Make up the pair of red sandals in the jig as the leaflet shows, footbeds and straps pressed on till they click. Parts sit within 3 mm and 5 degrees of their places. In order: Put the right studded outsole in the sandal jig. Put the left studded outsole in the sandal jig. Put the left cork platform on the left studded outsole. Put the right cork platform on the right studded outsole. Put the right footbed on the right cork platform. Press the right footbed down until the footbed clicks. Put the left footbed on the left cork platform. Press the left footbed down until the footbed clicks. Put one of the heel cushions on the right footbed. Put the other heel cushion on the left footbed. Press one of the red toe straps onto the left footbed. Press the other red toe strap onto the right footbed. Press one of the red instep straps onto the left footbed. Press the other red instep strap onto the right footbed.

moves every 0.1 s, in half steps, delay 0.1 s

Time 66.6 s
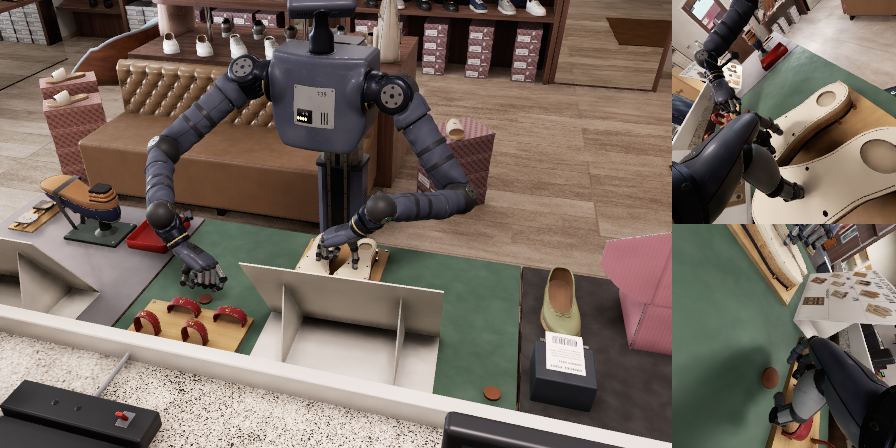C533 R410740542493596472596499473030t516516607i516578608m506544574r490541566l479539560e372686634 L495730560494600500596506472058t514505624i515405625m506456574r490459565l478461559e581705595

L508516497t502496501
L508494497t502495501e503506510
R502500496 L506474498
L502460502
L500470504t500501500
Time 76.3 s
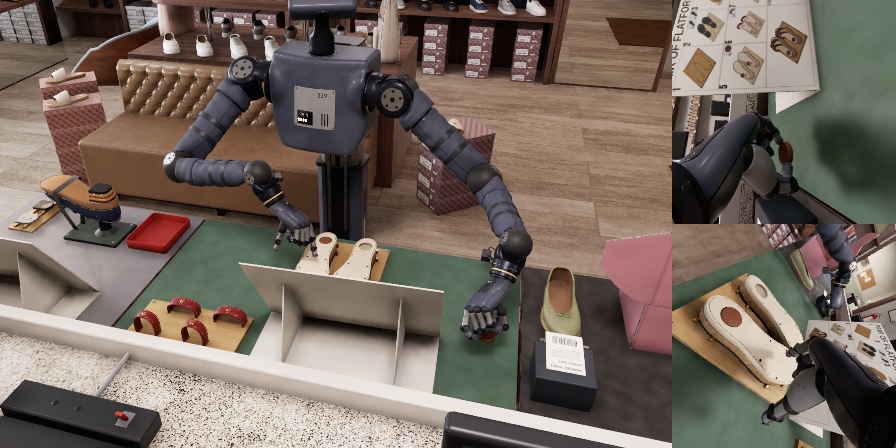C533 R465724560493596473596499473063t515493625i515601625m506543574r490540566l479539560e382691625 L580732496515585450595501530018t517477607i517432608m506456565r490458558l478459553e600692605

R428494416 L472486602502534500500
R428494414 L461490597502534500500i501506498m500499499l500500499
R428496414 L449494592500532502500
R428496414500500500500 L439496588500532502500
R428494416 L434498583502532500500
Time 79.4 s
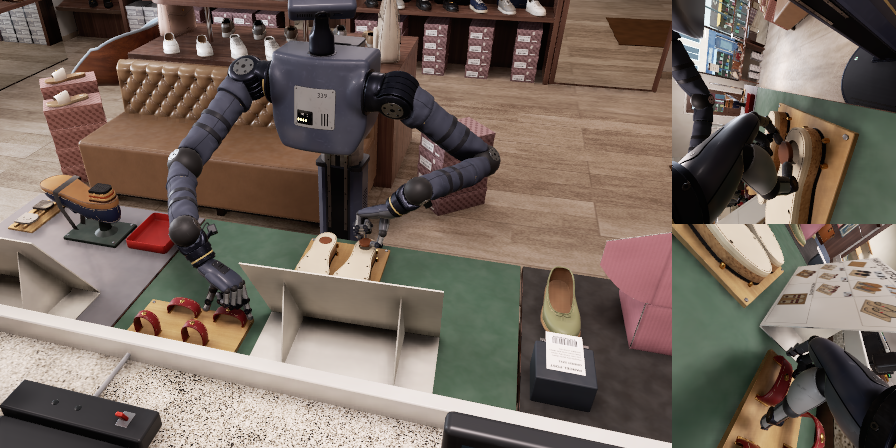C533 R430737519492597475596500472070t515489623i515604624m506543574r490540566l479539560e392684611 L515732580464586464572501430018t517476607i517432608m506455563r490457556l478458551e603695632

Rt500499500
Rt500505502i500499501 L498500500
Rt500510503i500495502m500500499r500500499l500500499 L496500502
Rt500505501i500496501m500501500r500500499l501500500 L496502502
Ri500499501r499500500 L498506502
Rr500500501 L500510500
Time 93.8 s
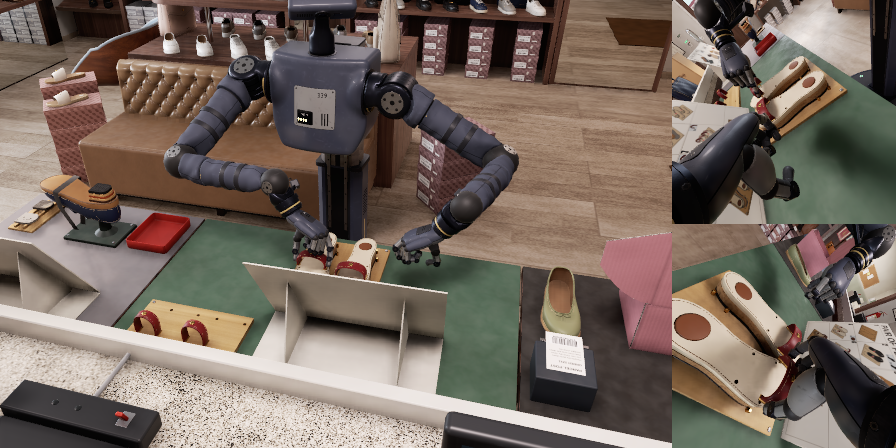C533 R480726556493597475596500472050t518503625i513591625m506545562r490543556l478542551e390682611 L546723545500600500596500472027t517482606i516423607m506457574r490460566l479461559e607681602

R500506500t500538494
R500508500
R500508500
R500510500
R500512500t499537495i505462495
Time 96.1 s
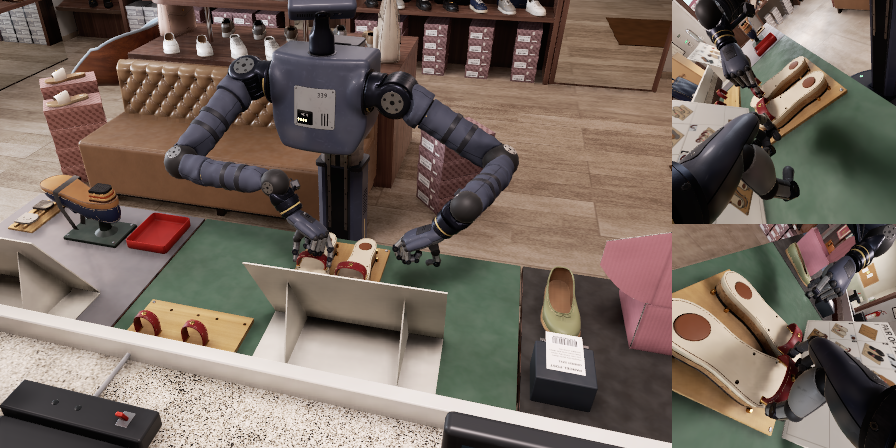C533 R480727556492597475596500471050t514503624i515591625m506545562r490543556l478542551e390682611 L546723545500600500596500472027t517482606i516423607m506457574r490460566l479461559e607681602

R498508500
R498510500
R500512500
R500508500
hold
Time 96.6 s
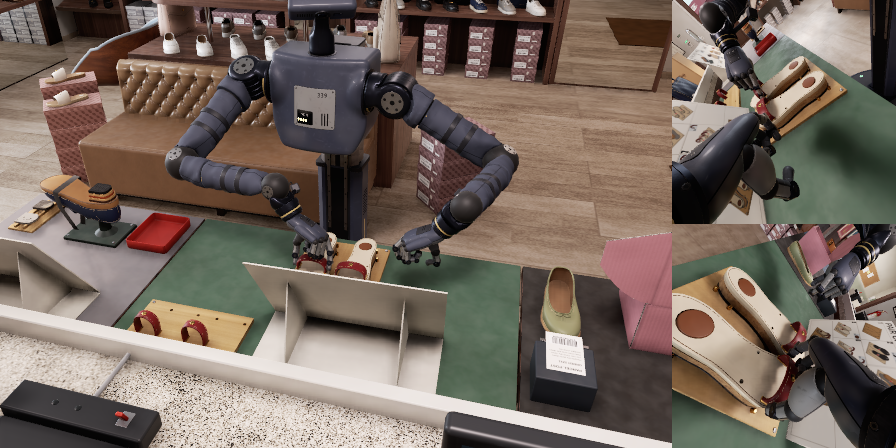C533 R480729556492597475596500471050t514503624i515591625m506545562r490543556l478542551e391684612 L546723545500600500596500472027t517482606i516423607m506457574r490460566l479461559e607681602

hold
R500510500t503538495
R500520500
R500526502
R498530500e502506502
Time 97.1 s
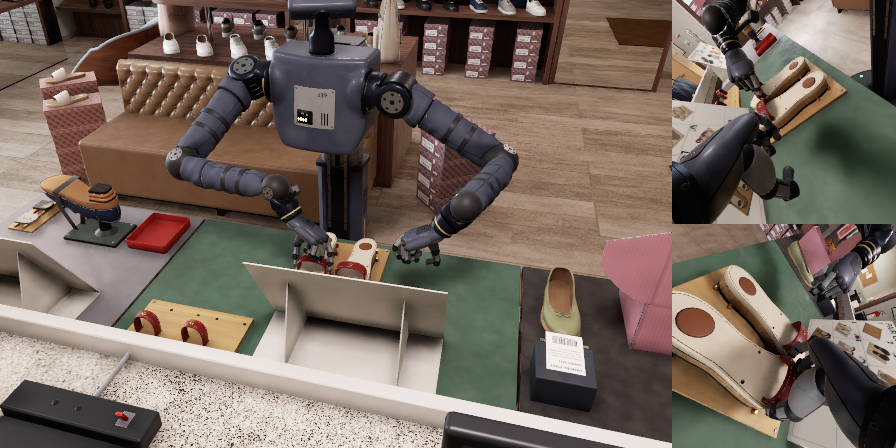C533 R480730556493596474596499471050t513503624i515591625m506545562r490543556l478542551e391684612 L546722545500600499596500472027t517482606i516423607m506457574r490460566l479461559e607681602

R498530500
hold
hold
hold
R498510500t502520500i501481500
R498500500t500499500i500499500
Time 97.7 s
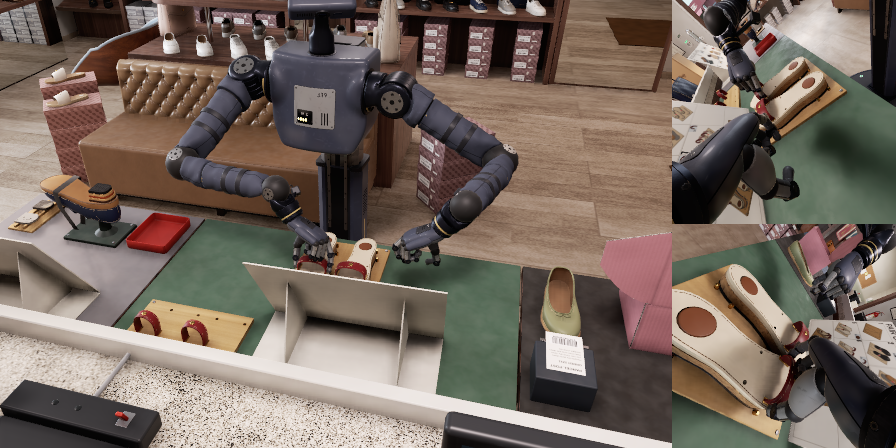C533 R480731556493596474596499471050t512503624i514590625m506545562r490543556l478542551e391684612 L546723545500600499596500472027t517482606i516423607m506457574r490460566l479461559e607681602

R498498498t500498500i500501500
R498494500t500498500i500502500
R498474500t500498500i500503500
R496450498t500493500i500507500m500499503r500499502l500499501
R479434482498500500500t502495500i501507500m500499506r500497503l500500503
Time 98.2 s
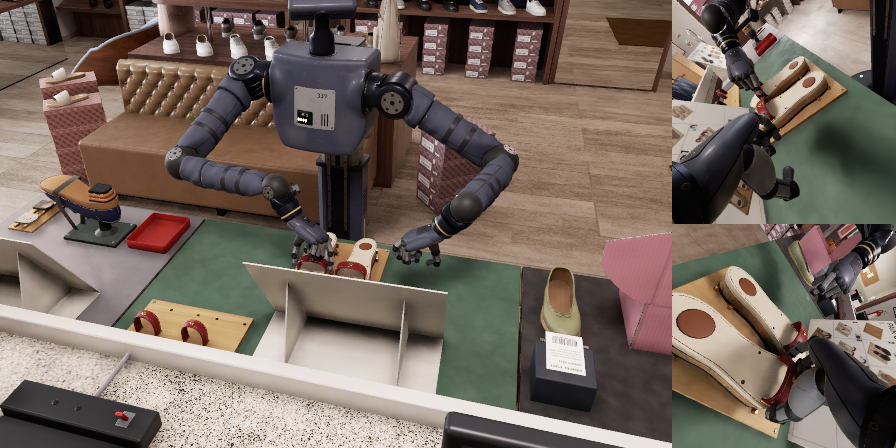C533 R480727556492597475596500471056t512499624i514595625m506545562r490543556l478542551e390681610 L546723545500600500596500472027t517482606i516423607m506457574r490460566l479461559e607681602

R456436467496500502500i501502500r500498506l500499504
R434460449494500502500t502501500m500500506r500499504l501497504
R418488438494500502500m500500506r500500503l501498505
R411500431494500502500m500500505r500500502
R411502431494498504500r500500502
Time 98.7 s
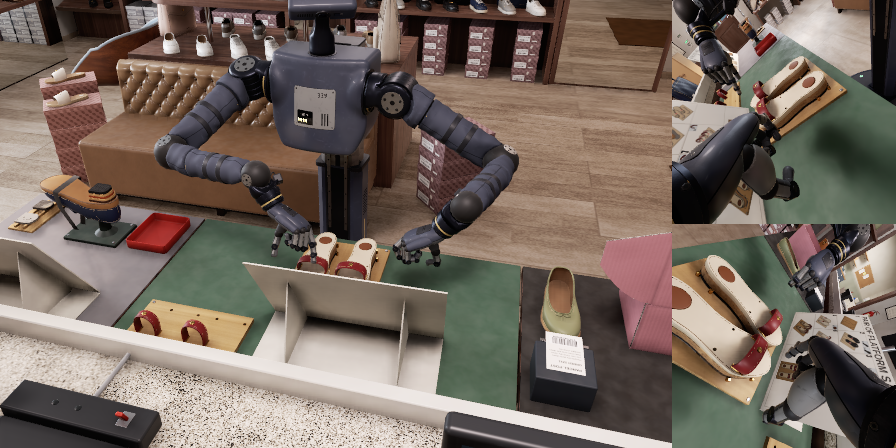C533 R464716544491595471596500471061t515495624i515598625m506544572r490540562l479539557e383674612 L546723545500600500596500472027t517482606i516423607m506457574r490460566l479461559e607681602

R413500431492498503500r500500502l500500502
R413500431492500503500m500500501r500500502l500500501
R413500431492500501500r500500502e494488500
R413500431492500501500
R411502431492500503500
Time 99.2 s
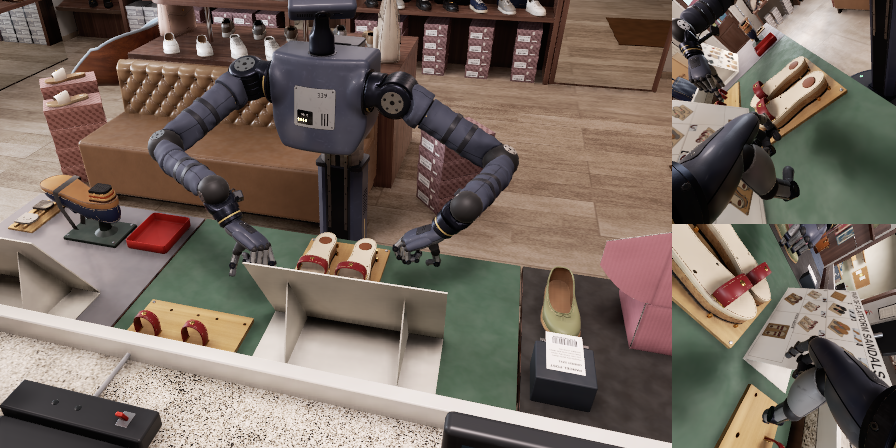C533 R441716524490593464596500472060t515495624i515598625m506544574r490540565l478539560e380671613 L546723545500600500596500472027t517482606i516423607m506457574r490460566l479461559e607681602

R413502431492500503500
R415502431492500503500
R417506434492500503500
R430532445492500503500
R449560460
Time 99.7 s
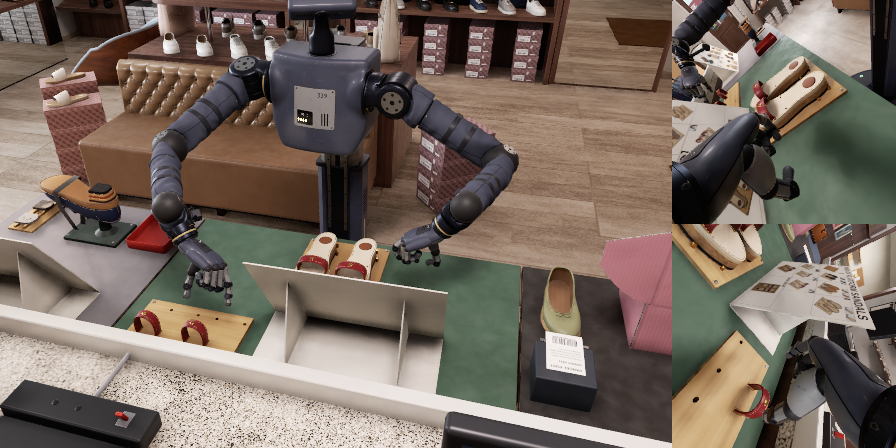C533 R418718506488590458596500472060t515495624i515598625m506544574r490540566l478539560e388671607 L546723545500600500596500472027t517482606i516423607m506457574r490460566l479461559e607681602

R473570480
R492558493
R498534500
hold
hold
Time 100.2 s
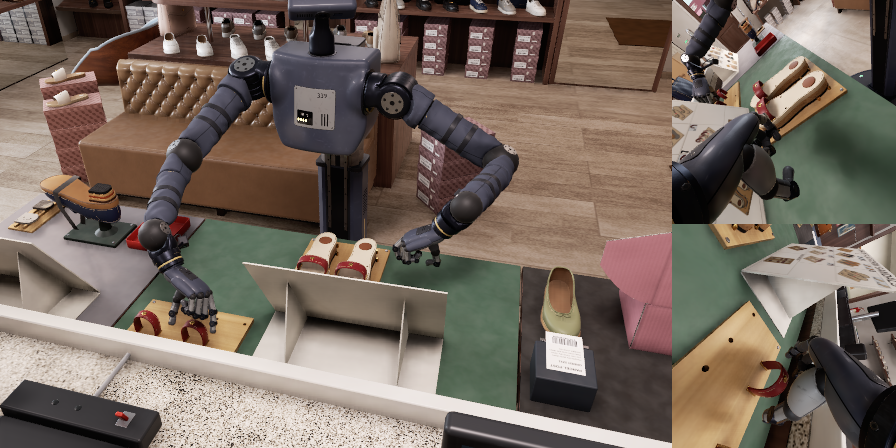C533 R413731502487589457596500472060t515495624i515598625m506544574r490540566l478539560e395675604 L546723545500600500596500472027t517482606i516423607m506457574r490460566l479461559e607681602

R500500502
hold
hold
R500514500t500506500i500494500
R500526500498498500500t500507500
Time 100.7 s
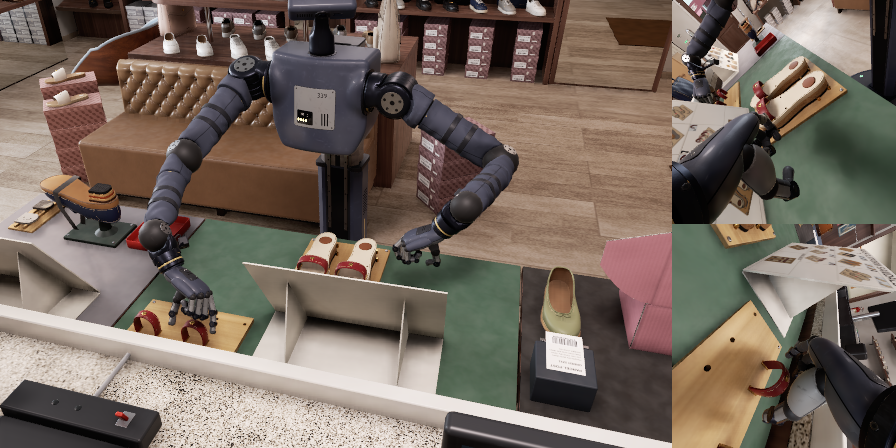C533 R412731502487589457596500472060t515496624i515598625m506544574r490540566l478539560e395675604 L546723545500600500596500472027t517482606i516423607m506457574r490460566l479461559e607681602

R500520500t500506500i500494500
R500506500t500506500i500494500
Rt500506500i500494500
Rt500506500i500494500
Rt500505500i500494500
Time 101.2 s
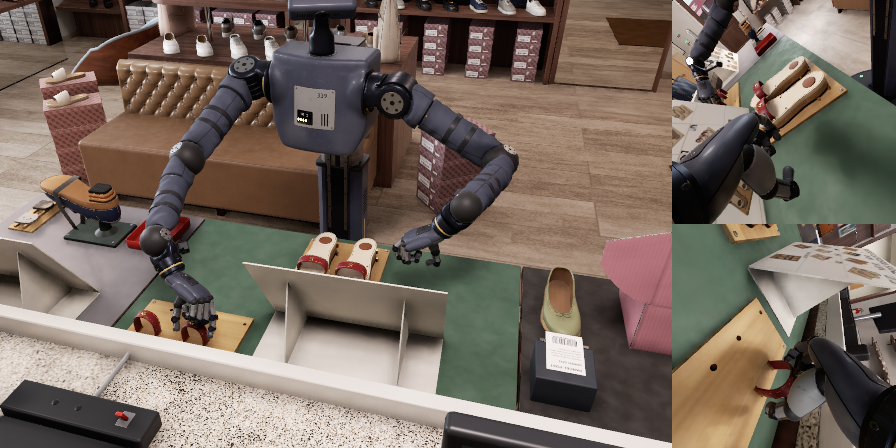C533 R412735502488589456596500473044t515506624i515587625m506544574r490540566l478539560e396676604 L546723545500600500596500472027t517482606i516423607m506457574r490460566l479461559e607681602

Rt500505500i500494500
Rt500505500i500494500
Rt500504500i500495500
Rt500499500i500499500
Rt501512499i501487499m500500498r500500499l500500499
Rt502525496i503475495m500500497r500500497l501500497
Rt503535492i504466491m500500497
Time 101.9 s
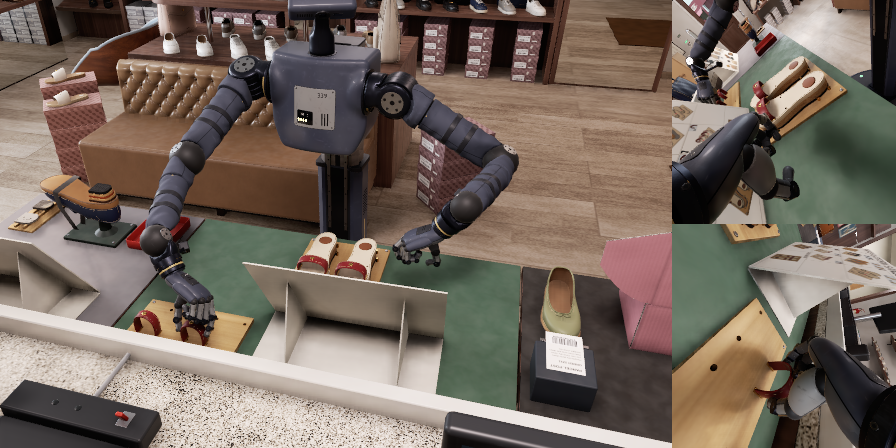C533 R413735502488589456596500473034t515513624i515579625m506544573r490540565l478539559e396676604 L546723545500600500596500472027t517482606i516423607m506457574r490460566l479461559e607681602

Rm500500497r500500497l501501497
Rt503535491i504465490m500500497r500500497
R500498500m500500497l500500498
R500486500t503535491m500500497r500500497l500500498
R498468502
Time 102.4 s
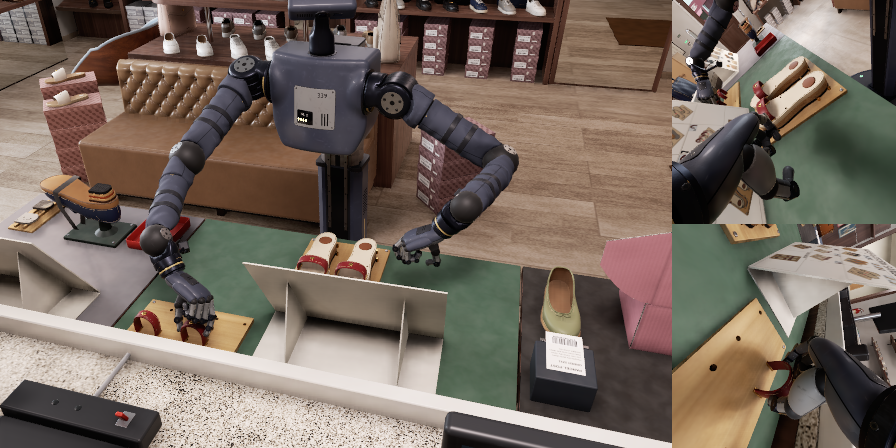C533 R413734502488589456596500473032t515514624i517578625m506544568r490540561l479540555e396676604 L546723545500600500596500472027t517482606i516423607m506457574r490460566l479461559e607681602

R498442502m500500497r500501497l500501498e470472504
R500420502
R506404502t504535491m500500497l500501498
R515404509m500501498r500501499
R542430525
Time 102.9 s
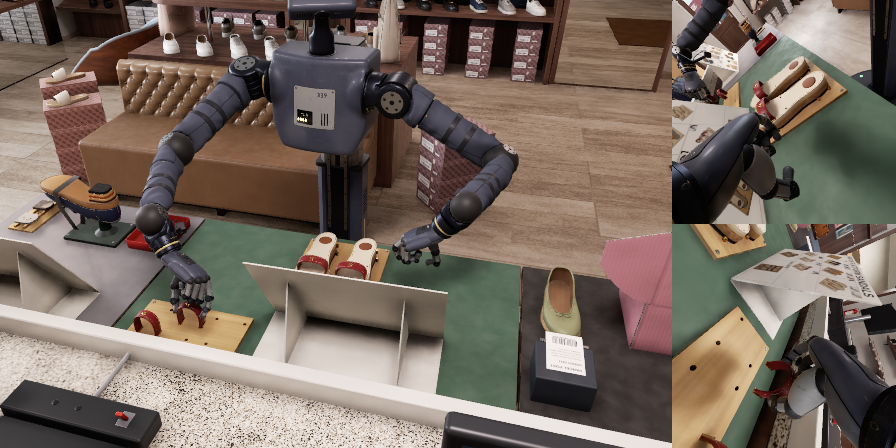C533 R413715503487589456596500473032t515514624i517578625m507544564r490541557l478541552e387667606 L546723545500600500596500472027t517482606i516423607m506457574r490460566l479461559e607681602

R571464543
R588488555t505535491m500500499r499501499l500501499e470500524
R592498557
R594500557
R594500555
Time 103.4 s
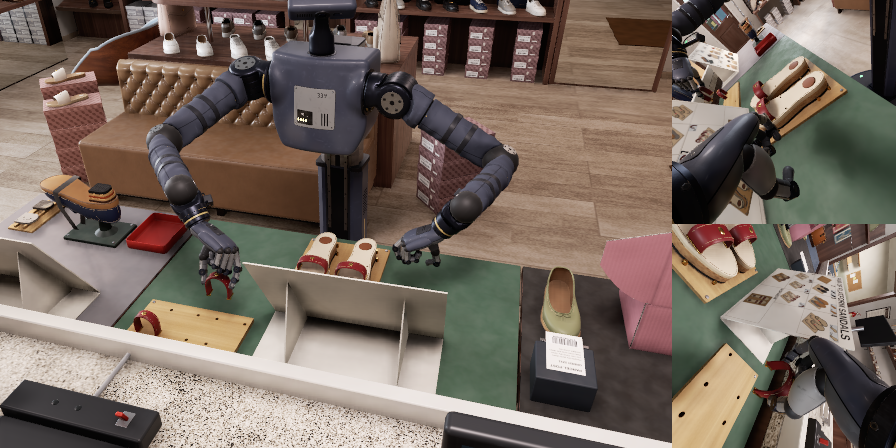C533 R434708515487589456596500473033t516514624i517578625m507545563r490542556l478542551e380667611 L546723545500600500596500472027t517482606i516423607m506457574r490460566l479461559e607681602

R594500555
R594500557
R592500557
R592500555502500498500
R592500555e528504480
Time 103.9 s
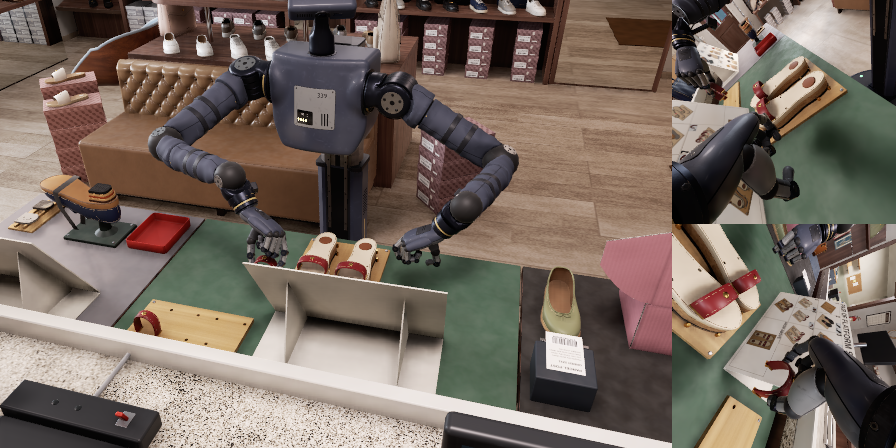C533 R459708530487589456596500473033t516514624i517578625m507545562r490542556l478542551e384670609 L546723545500600500596500472027t517482606i516423607m506457574r490460566l479461559e607681602

R592500557
R592498557
R592500557
R592500555
R592500555
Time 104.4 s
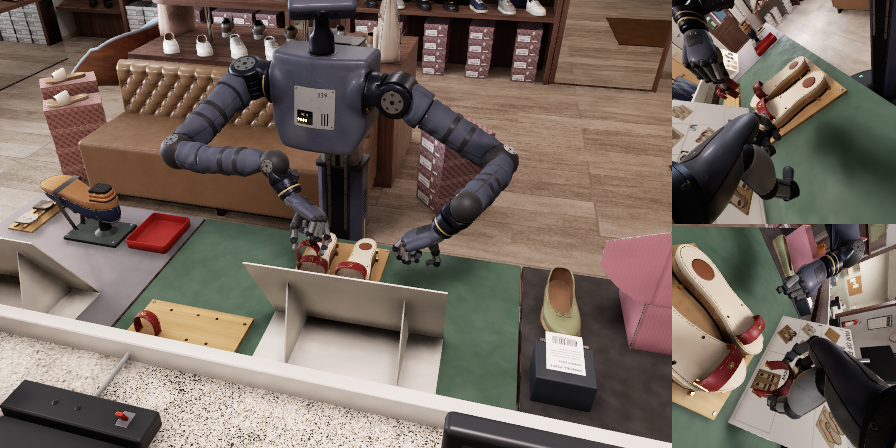C533 R484708546488589456596500473033t516514624i517578625m507545562r490542556l478542551e396673603 L546723545500600500596500472027t517482606i516423607m506457574r490460566l479461559e607681602

R594500557
R590504555
R579526548
R559548537
R533558520
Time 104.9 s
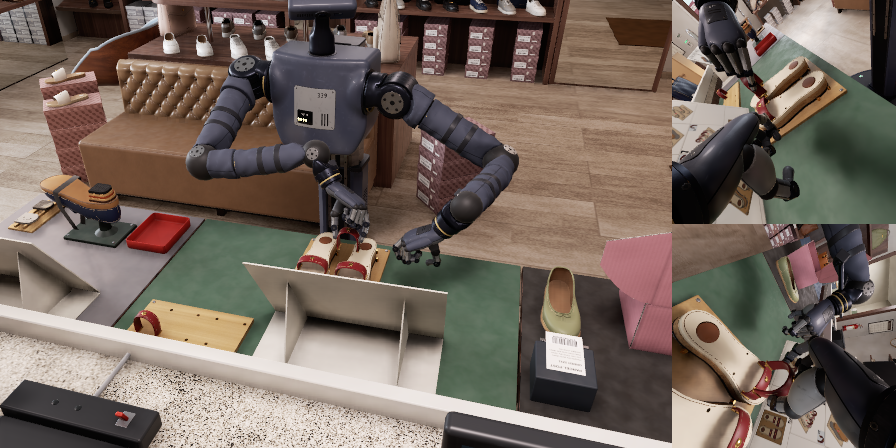C533 R507712560488589457596500473033t516514624i517578625m507545562r490542556l478542551e413680599 L546723545500600500596500472027t517482606i516423607m506457574r490460566l479461559e607681602

R510550507t505535491r500501500
R498530502
hold
hold
hold
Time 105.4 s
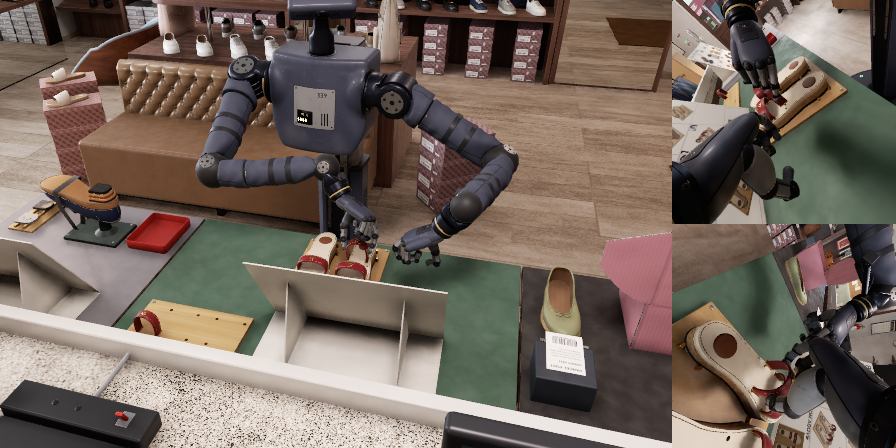C533 R510720562488589456596500473033t518513624i517578625m507545562r490543556l478542551e414684601 L546723545500600500596500472027t517482606i516423607m506457574r490460566l479461559e607681602

R502500496496498504500
R505502492494498506500
R502504494496498504500
R500504498
R500506500t502536491i502466490
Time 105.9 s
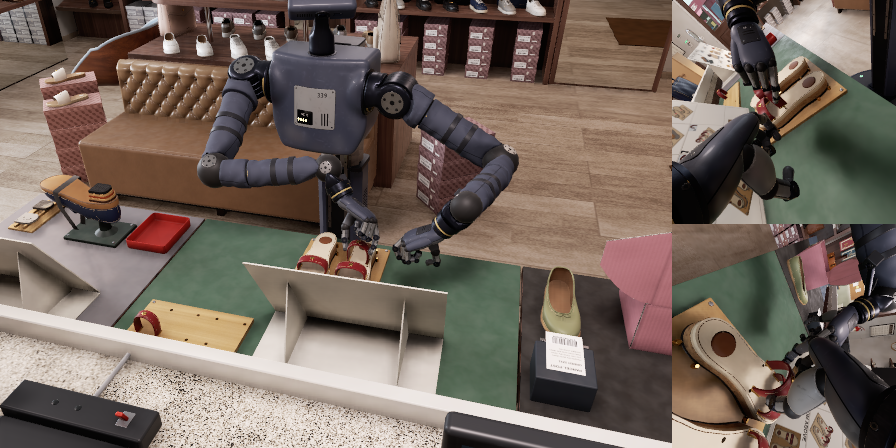C533 R510721560486587454597502474033t519513624i517578625m507545562r490543556l478542551e415683600 L546723545500600500596500472027t517482606i516423607m506457574r490460566l479461559e607681602

R500510502
R500512502
R500512500
hold
Rt501536491
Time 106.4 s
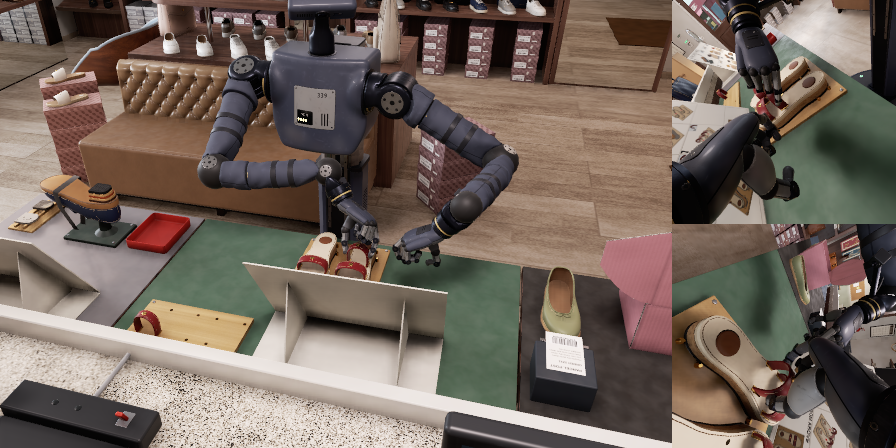C533 R510724560486587454597502474033t518514624i516578625m507545562r490543556l478542551e415685601 L546723545500600500596500472027t517482606i516423607m506457574r490460566l479461559e607681602

hold
hold
hold
R500510500
R500520500
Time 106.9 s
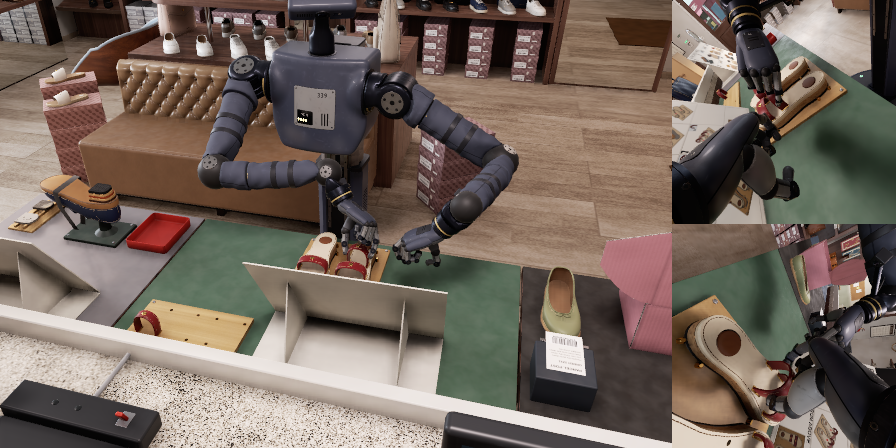C533 R510724560486587453597501474033t517513624i516578625m507545562r490543556l478542551e415685601 L546723545500600500596500472027t517482606i516423607m506457574r490460566l479461559e607681602

R500526500
R498530498
R498528498t503536491
hold
hold
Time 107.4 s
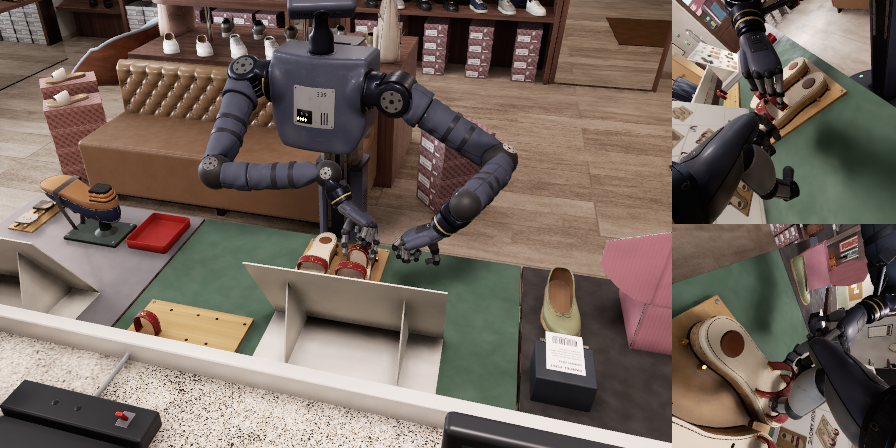C533 R510725561487587452597500474033t513513624i515578625m507545562r490543556l478542551e415686602 L546723545500600499596500472027t517482606i516423607m506457574r490460566l479461559e606681602

hold
R498512496t504528495i504474494
R498500496t501510499i501491499e498490494
R500500496t500499500i500501500
R500498498t498498500i499502500
R498478500t499498500i500504500
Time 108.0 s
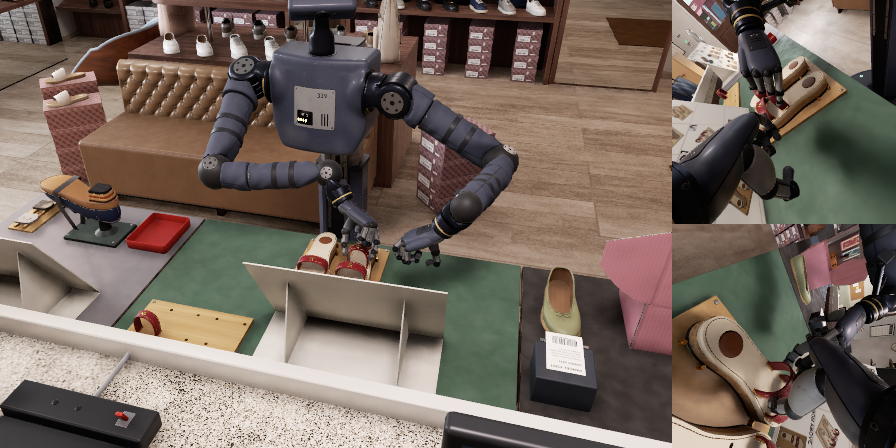C533 R511725561486587454597501474036t514510624i515579625m507545562r490543556l478542551e415685601 L546723545500600500596500472027t517482606i516423607m506457574r490460566l479461559e607681602

R494456498t499497500i500504500
R477442492t501492500i500509500m500499505r500500503l500498503
R451440482t501494500m500499506r500499504l500499503
R426462472498500500500t502497500m500501507r500498507l501498505
R408490465m500500506l501499503
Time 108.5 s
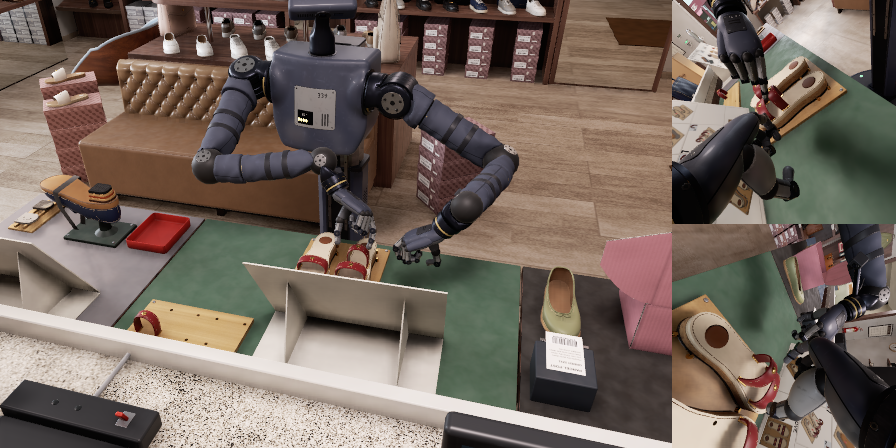C533 R504712558486587453597501474047t514503624i514588625m507544568r490542559l478541553e406678600 L546723545500600500596500472027t517482606i516423607m506457574r490460566l479461559e607681602

R401504462t501501500m500499505r500500503
R401504462498502500500r500500502l500500502
R401504463m500500502r500500502
R403504463498500502500l500500502e433474535
R401504463
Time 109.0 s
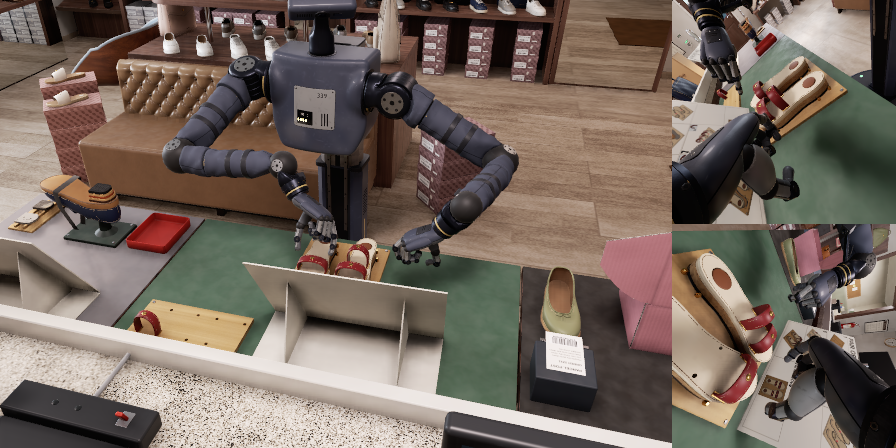C533 R477713548486586452596501473047t515504624i514589625m507543574r490541565l478540558e386673609 L546723545500600500596500472027t517482606i516423607m506457574r490460566l479461559e607681602

R401506463r500499501l501500501
R401506463498502500500l501500501
R403504463
R403504463
R403504461498500500500
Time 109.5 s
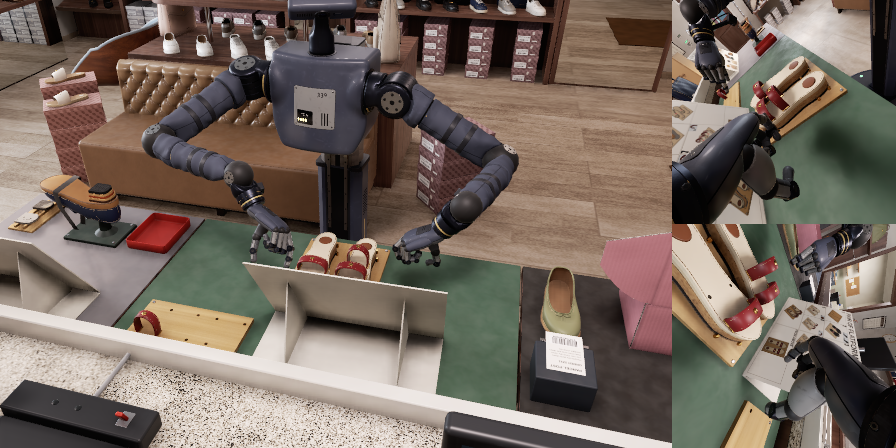C533 R450714537485586450596501473047t515504624i514589625m507544574r490540566l479540559e373667619 L546723545500600500596500472027t517482606i516423607m506457574r490460566l479461559e607681602

R403504461
R401504463
R401502463498502502500
R403504463
R403504463498500500500
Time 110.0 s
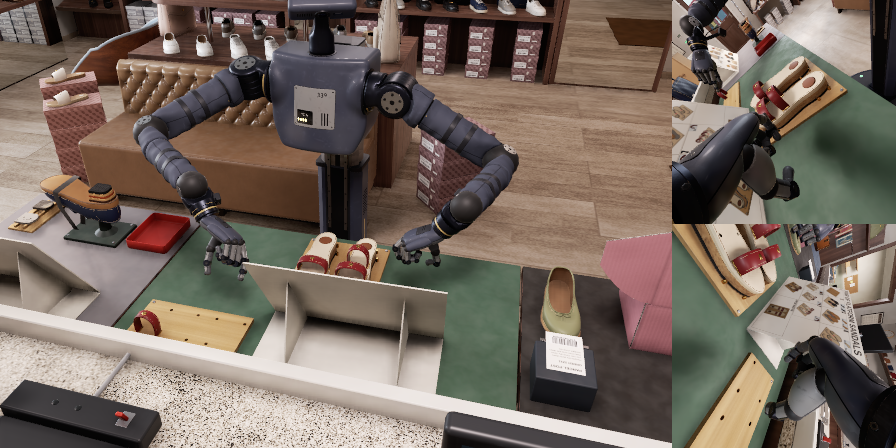C533 R423715527485585449596501472047t515504624i514589625m507544574r490540566l479540559e368666624 L546723545500600500596500472027t517482606i516423607m506457574r490460566l479461559e607681602

R403504463498500500500
R403504463
R403506463
R403506463498500502500e515500481
R406512465e522502474
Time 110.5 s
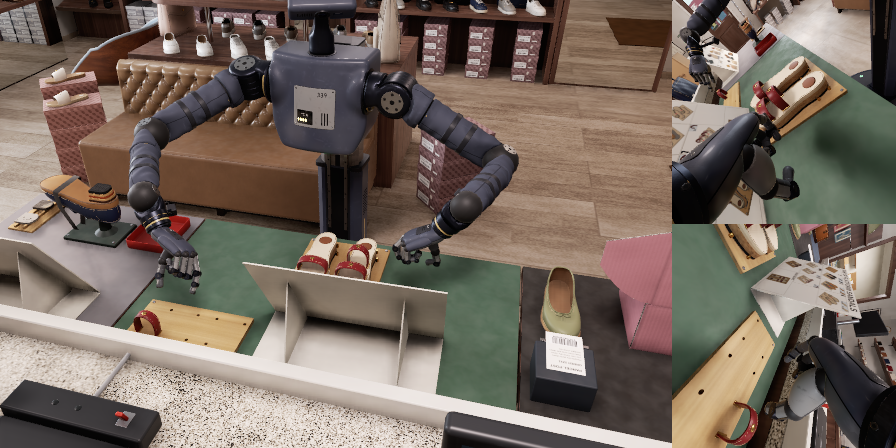C533 R397716516485584449596500472047t515504624i514589625m507544574r490540566l479540559e370668622 L546723545500600500596500472027t517482606i516423607m506457574r490460566l479461559e607681602

R426536470e530512470
R451566482e536526473
R477568490498502502500e530528480
R492554497
R498528500
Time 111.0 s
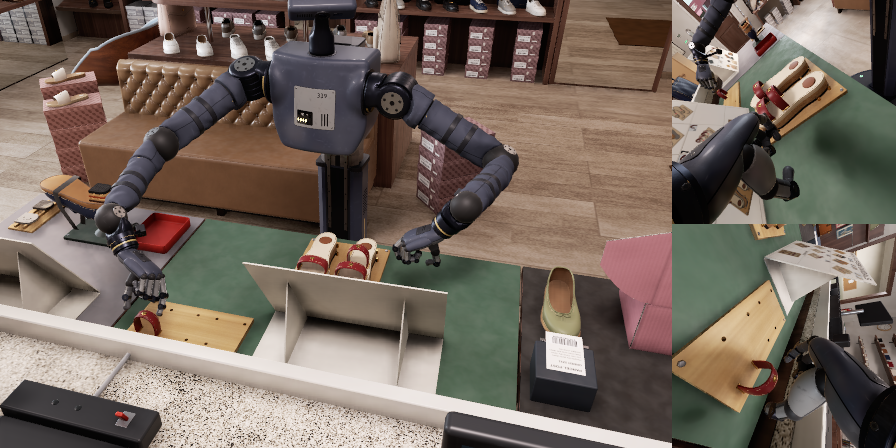C533 R383729510485584447596500472047t515504624i514589625m507544574r490540566l479540559e378673616 L546723545500600500596500472027t517482606i516423607m506457574r490460566l479461559e607681602

R500510502500500500500
hold
hold
R500516500t500504500i501495500
R500528502502500500500t500505500i501494500
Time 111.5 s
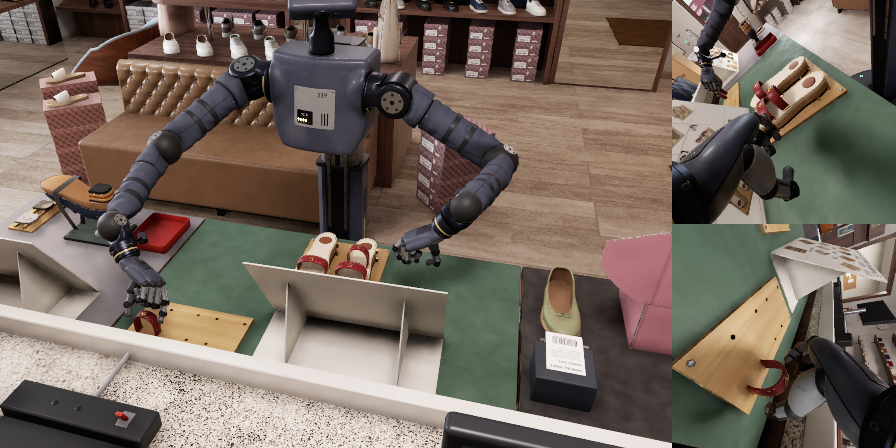C533 R383731511485584447596500472047t515504624i514589625m507544574r490540566l479540559e379674615 L546723545500600500596500472027t517482606i516423607m506457574r490460566l479461559e607681602

R502522502t500505500i500494500
Rt500504500i500494500
Rt500504500i500494500
Rt500504500i500495500
Rt500499500i500499500
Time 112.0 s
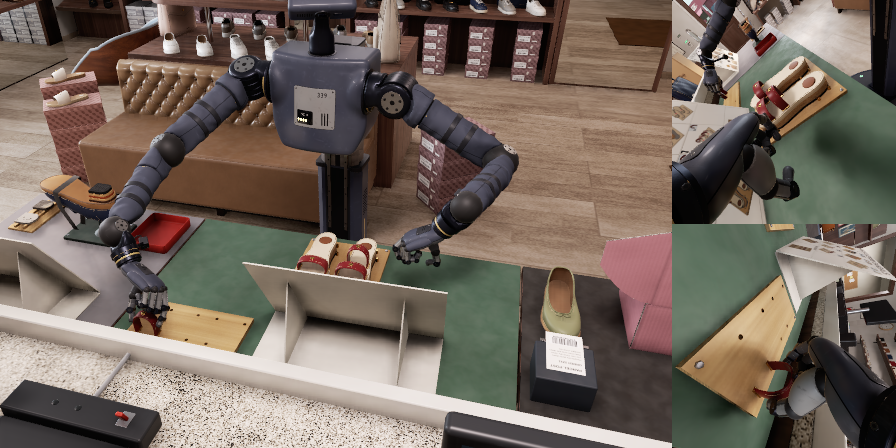C533 R383735511485584448596500472036t515510624i515580625m507544574r490540566l479540559e381675615 L546723545500600500596500472027t517482606i516423607m506457574r490460566l479461559e607681602

Rt501512499i501487499m500500499r500500499l500500499
Rt502526496i503475495m500500497r500500497l500500497
Rt503535492i504467490
Ri504468491m500500497r500500497l501500498
Rt503536491i504465489m500500497r500500497l501501498
Rm500500497l501501498
Rm500500497r500500497l500500498
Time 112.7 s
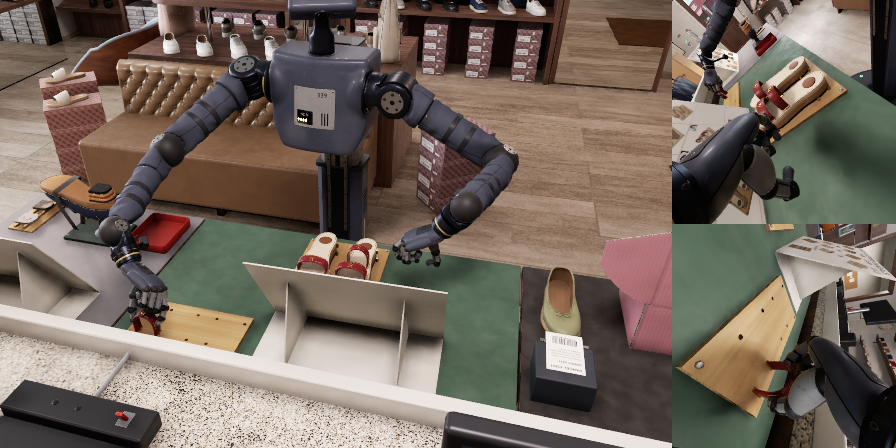C533 R383735511485584448596500472032t515513624i514577625m507544569r490540562l479540555e381675615 L546723545500600500596500472027t517482606i516423607m506457574r490460566l479461559e607681602

R498498500i506466490m500500497l500500498
R498484500m500500497r500501497l500500498
R500466500
R500440500t502535491i503465489m500500497r500501498l500501498
R502420502
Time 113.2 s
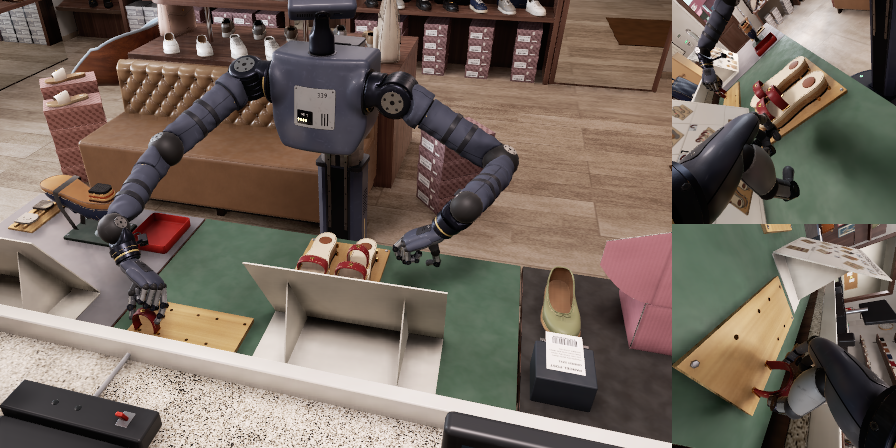C533 R383730511485584448596500472032t515513624i517578625m507544565r490541558l479540552e378672616 L546723545500600500596500472027t517482606i516423607m506457574r490460566l479461559e607681602

R506404504e465454515
R515402509m500501499r500501499e465452517
R544430525e464470531
R577466544e463486543
R592490553r499502499e467492546
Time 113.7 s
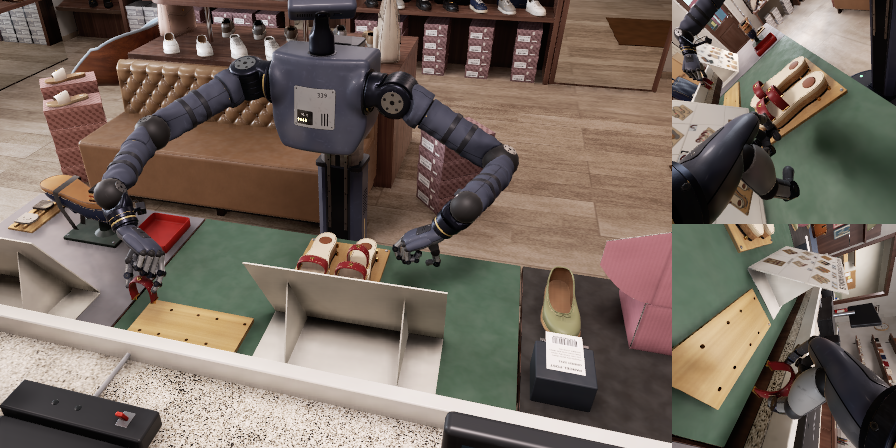C533 R389709515484584448596500472033t515513624i513577625m507545563r490542556l478541551e368663624 L546723545500600500596500472027t517482606i516423607m506457574r490460566l479461559e607681602

R594496555
R596500555
R596500553
R594500553
R594500555
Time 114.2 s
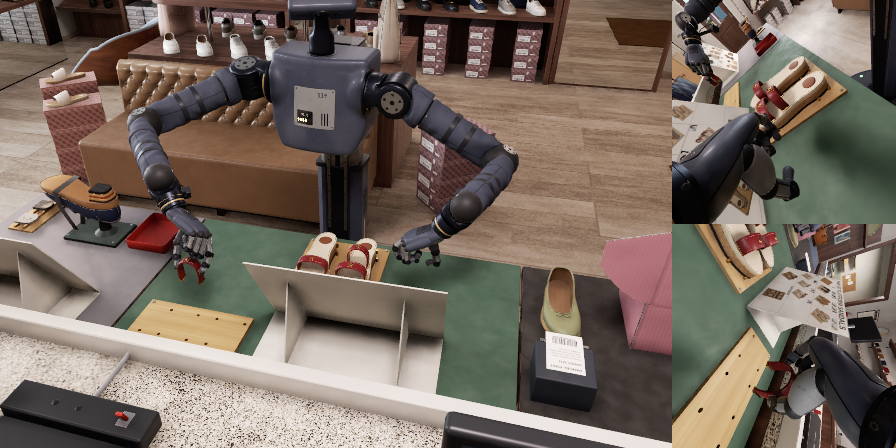C533 R415708530484584448596501472033t515513624i513577625m507545563r490543556l478541551e363662630 L546723545500600500596500472027t517482606i516423607m506457574r490460566l479461559e607681602

R596500555
R596500555
R596500555t501535491
R594500555
R594500555e524516472
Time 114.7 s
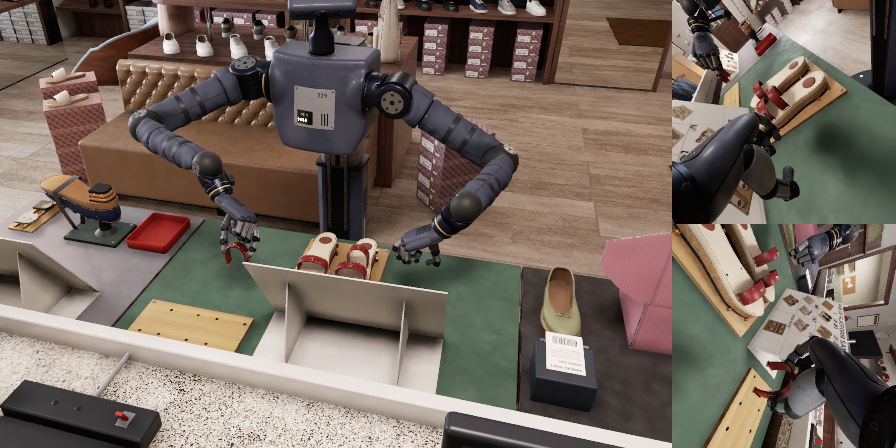C533 R441708545484584448596500472033t515513624i513577625m507545563r490543556l478541551e366665627 L546723545500600500596500472027t517482606i516423607m506457574r490460566l479461559e607681602

R594500555
R594500555
R594500555
R594500553
R592504553
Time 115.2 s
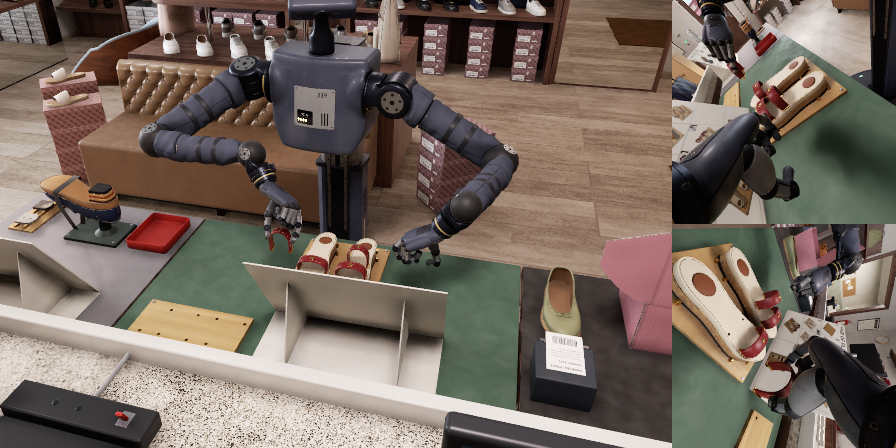C533 R466708560485584448596500472033t514513624i513577625m507545563r490543556l478541551e377673617 L546723545500600500596500472027t517482606i516423607m506457574r490460566l479461559e607681602

R581526546
R563550539500498500500
R534558523
R510550507
R498530502
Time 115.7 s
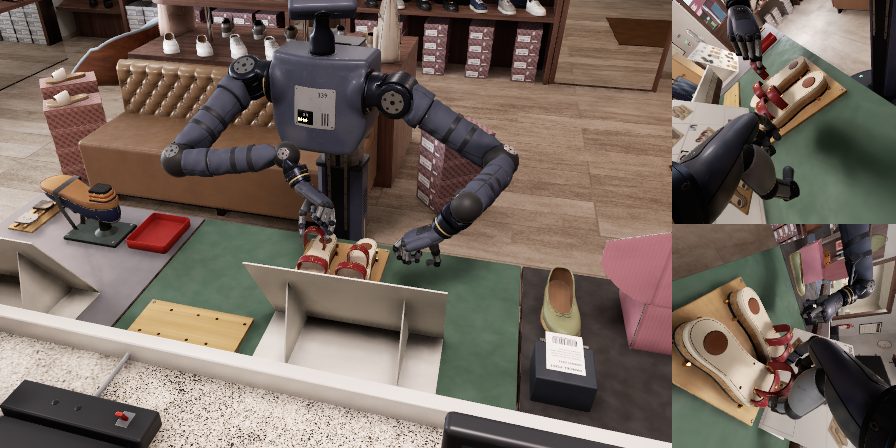C533 R483718569485584448596500472033t514513624i513577625m507545563r490543556l478541551e388684614 L546723545500600500596500472027t517482606i516423607m506457574r490460566l479461559e607681602

R498510500
R500502500
hold
R500500500t501535491
R502502500502500500500
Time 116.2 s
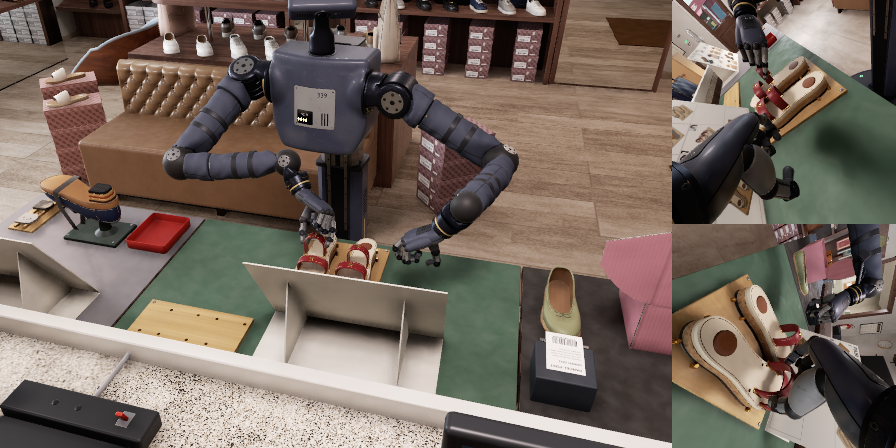C533 R482721569485584448596500473033t514513624i513577625m507545563r490543556l478541551e388685615 L546723545500600500596500472027t517482606i516423607m506457574r490460566l479461559e607681602

R504504500504500500500
R502504498
R500504498
R500506500
R500510502
